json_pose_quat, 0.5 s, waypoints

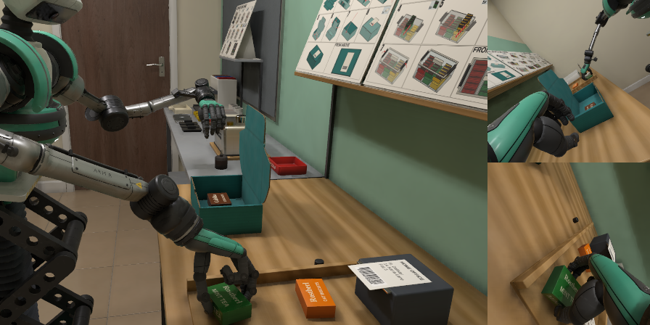R 448 -426 28, 11 -36 -93, 96 26 1, 55, tips 15 11 125, 24 84 125, 6 79 126, -10 40 66, -22 39 60. L 526 278 170, -2 -50 -87, -7 87 -50, 21, tips 15 -29 124, 21 -65 125, 4 -65 125, -13 -66 122, -28 -67 109. Base. Camera 312 -1041 459, 24 93 -28, 97 -24 3
{"right": {"position": [0.448, -0.426, 0.028], "rotation": [0.155, 0.596, 0.780, -0.114], "gripper": 0.055, "thumb": [0.015, 0.011, 0.125], "index": [0.024, 0.084, 0.125], "middle": [0.006, 0.079, 0.126], "ring": [-0.010, 0.040, 0.066], "little": [-0.022, 0.039, 0.060]}, "left": {"position": [0.526, 0.278, 0.170], "rotation": [0.018, 0.030, -0.966, 0.257], "gripper": 0.021, "thumb": [0.015, -0.029, 0.124], "index": [0.021, -0.065, 0.125], "middle": [0.004, -0.065, 0.125], "ring": [-0.013, -0.066, 0.122], "little": [-0.028, -0.067, 0.109]}, "base": [0.000, 0.000, 0.000]}

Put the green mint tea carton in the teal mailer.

{"right": {"position": [0.447, -0.426, 0.049], "rotation": [0.153, 0.596, 0.780, -0.117], "gripper": 0.034, "thumb": [0.016, 0.035, 0.121], "index": [0.023, 0.072, 0.124], "middle": [0.006, 0.066, 0.122], "ring": [-0.010, 0.040, 0.063], "little": [-0.021, 0.039, 0.057]}, "left": {"position": [0.526, 0.277, 0.171], "index": [0.021, -0.064, 0.125], "little": [-0.027, -0.067, 0.109]}}
